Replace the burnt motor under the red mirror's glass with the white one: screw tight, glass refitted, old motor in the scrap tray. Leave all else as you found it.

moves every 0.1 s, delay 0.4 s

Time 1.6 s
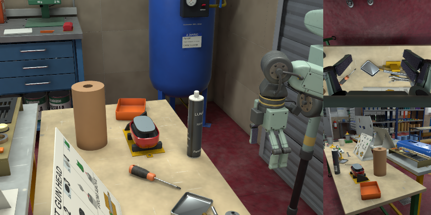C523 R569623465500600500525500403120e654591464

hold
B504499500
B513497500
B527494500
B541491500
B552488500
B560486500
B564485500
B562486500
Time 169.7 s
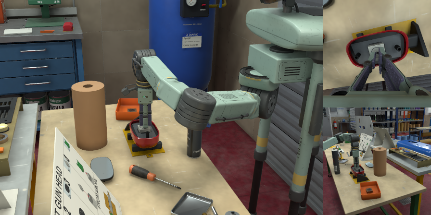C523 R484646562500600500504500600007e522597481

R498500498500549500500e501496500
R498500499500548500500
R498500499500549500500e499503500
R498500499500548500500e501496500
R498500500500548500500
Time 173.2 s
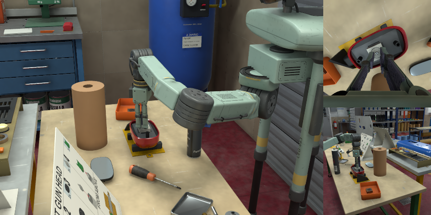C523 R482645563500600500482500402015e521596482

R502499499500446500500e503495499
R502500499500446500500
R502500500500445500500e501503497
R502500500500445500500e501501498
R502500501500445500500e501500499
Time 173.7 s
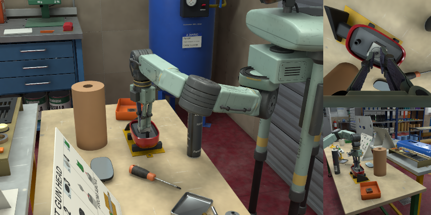C523 R482645561500600500576500435015e526586482

R501500500500445500500e500501499
R502500501500446500500e500501499
R502500501500445500500e498505499
R502500501500445500500
R501500502500445500500e498503501
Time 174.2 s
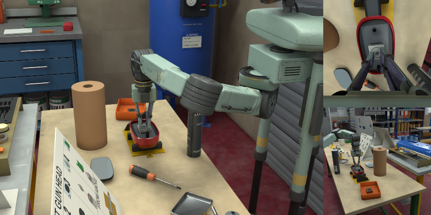C523 R483645561500600500597500526015e526585482

R500500502500446500500e498500502
R500500503500445500500e496503501
R500500502500446500500e498499502
R500500502500446500500e499498502
R499500502500446500500e497502502
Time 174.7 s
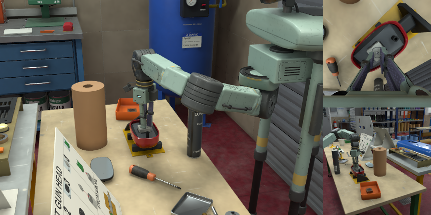C523 R484645562500600500535500594015e526585482

R499500502500453500500
R499500502500462500500e500495502
R500500501500474500500e500497502
R500501501500485500485e498504500
R500501500500493500500
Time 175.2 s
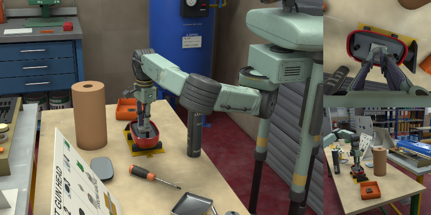C523 R484645563500600500443500582015e525586482

R499500500500497500500
hold
R500500500
hold
hold
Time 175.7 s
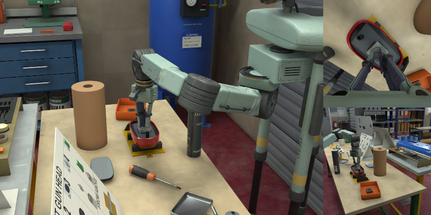C523 R484645564500600500414500552009e525586483

hold
hold
R500500500500508500500
R501500499500517500500
R501500499500531500500
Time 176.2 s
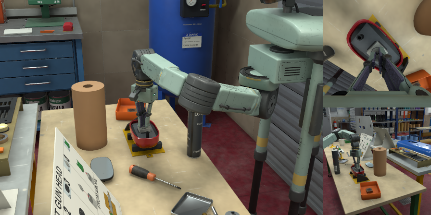C523 R484645564500600500414500551007e525586483

R501500498500541500500
R501500498500547500500e495519497
R501500498500548500500
R501500498500548500500
R500500497500548500500
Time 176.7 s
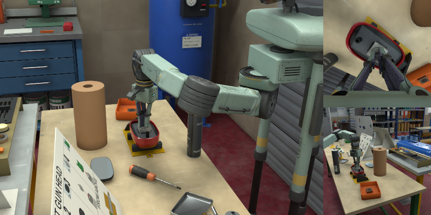C523 R484645563500600500428500569007e524588482

R500500497500549500500
R500500497500549500500e499507499
R499500498500549500500e501499499
R500500500500488500500e500500500
R501500501
